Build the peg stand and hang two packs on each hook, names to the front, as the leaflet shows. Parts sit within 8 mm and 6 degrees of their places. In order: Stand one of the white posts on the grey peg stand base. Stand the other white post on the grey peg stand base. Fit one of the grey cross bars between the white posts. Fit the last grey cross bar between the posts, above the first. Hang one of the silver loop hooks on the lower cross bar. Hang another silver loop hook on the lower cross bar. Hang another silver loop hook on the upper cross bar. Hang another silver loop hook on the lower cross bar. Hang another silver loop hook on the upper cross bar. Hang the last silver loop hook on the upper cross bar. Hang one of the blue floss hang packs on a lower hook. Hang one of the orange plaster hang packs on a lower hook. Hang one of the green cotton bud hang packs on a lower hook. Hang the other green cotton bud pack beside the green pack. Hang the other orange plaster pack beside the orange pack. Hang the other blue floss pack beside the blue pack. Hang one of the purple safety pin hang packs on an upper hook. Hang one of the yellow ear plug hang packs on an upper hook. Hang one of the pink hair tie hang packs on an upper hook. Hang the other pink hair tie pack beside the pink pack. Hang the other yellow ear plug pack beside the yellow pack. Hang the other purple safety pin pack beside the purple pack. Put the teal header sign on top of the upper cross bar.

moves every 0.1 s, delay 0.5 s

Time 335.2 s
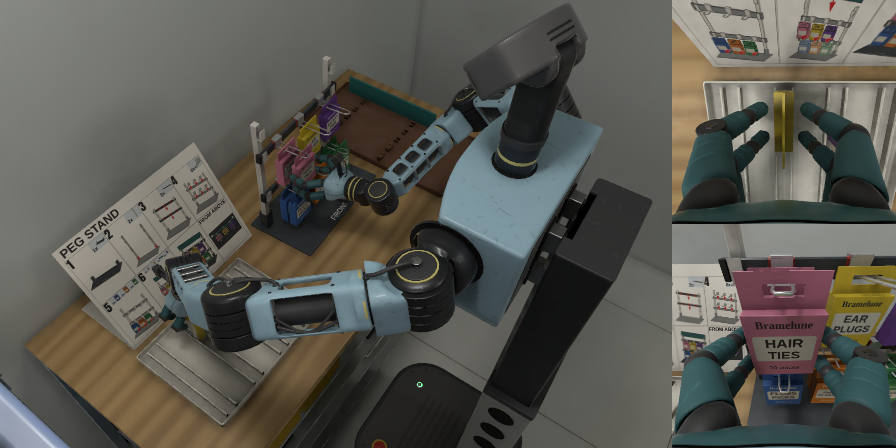C551 R478757501419521554555500583065t519460631i519541631m481541631r481460631e580713511 L414789419479597515559500581033t519524631i519476631m481475631r481525631e463690362

hold
Rt500503500i500495500m500495500r500505500 Lt500496501i500504501m500506500r500494500
Rt500499500i500499500m500499500r500499500
Rt500498500i500502500m500502500r500498500 Lt500495500i500505500m500506500r500494500
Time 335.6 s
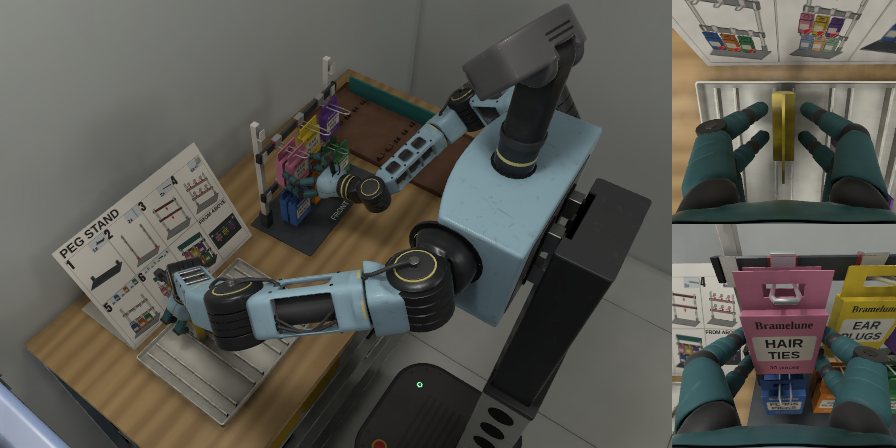C551 R476757502419521554555500583065t519460631i519541631m481541631r481460631e579713511 L414791419479597515559500581033t519524631i519476631m481475631r481525631e463691362

Rt500496500i500504500m500504500r500496500 Lt500494500i500506500m500506500r500494500
Rt500496500i500505500m500505500r500496500 Lt500494500i500506500m500506500r500494500
Lt500494500i500506500m500506500r500497500
Ri500502500m500502500 Lt500498499i500504499m500504499r500496499
Lt500495497i500509496m500509496r500491496
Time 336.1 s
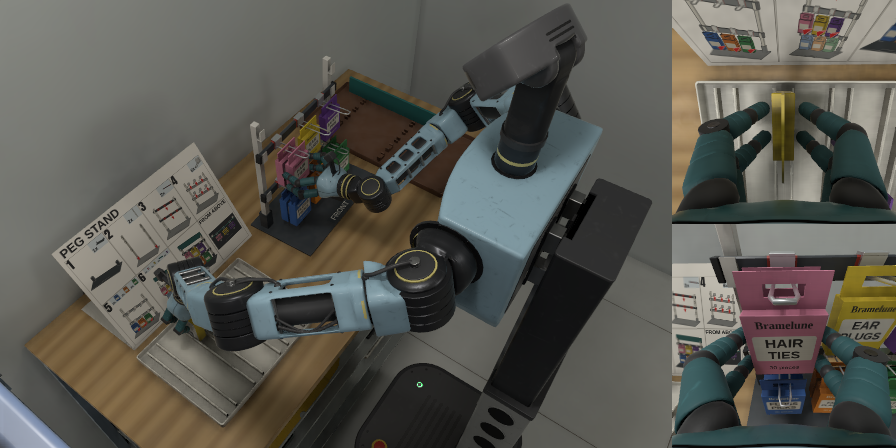C551 R476757502419521554555500583066t519459631i519541631m481541631r481459631e579713511 L414791419479597515559500581028t519522632i519478631m481479631r481521631e463691363

Lt500494497i500511495m500512495r500488495
hold
Lm500511496
Lr500490496
